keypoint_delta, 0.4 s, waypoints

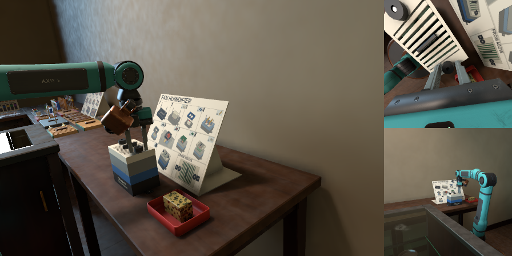R -196 258 749, 0 100 0, 98 0 22, 35. Camera 407, -3 27 96, 100 10 0

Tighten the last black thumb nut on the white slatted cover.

R500500500536500460464500540
